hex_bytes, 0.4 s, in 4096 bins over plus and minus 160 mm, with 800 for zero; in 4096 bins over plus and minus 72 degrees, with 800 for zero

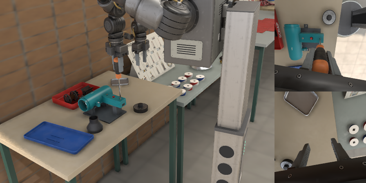R -5 640 1694, 0 100 -1, 60 0 80, 56. L -112 537 1350, 1 100 0, 67 0 -74, 29. Base. Camera 791, -2 44 90, 100 4 0

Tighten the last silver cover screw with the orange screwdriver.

8008008008008008007DE7F87F680480E7F824CFF8800800800
